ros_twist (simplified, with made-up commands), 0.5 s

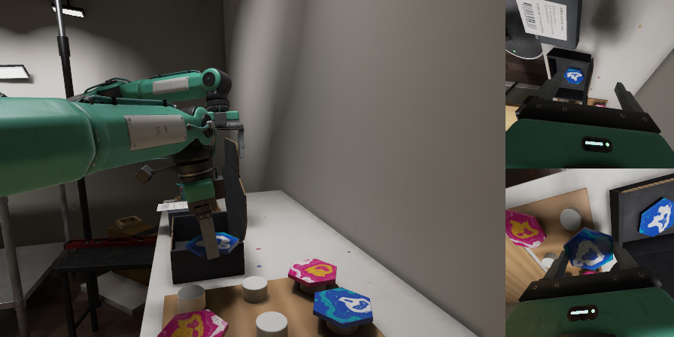R 641 -159 114, 14 0 -99, 5 100 1, 85. L 715 177 227, 0 -21 -98, 100 -2 0, 104. Base. Camera 593 -729 345, 22 96 -17, 97 -23 -3

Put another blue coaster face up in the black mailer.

right_twist: {linear: {x: 0.004, y: 0.240, z: -0.003}, angular: {x: 0.00, y: 0.01, z: 0.03}}
right_gripper: {position: 0.075}
left_twist: {linear: {x: 0.000, y: 0.001, z: 0.000}, angular: {x: 0.00, y: 0.00, z: 0.00}}
left_gripper: {position: 0.104}
cmd_vel: {linear: {x: 0.000, y: 0.000}, angular: {z: 0.000}}
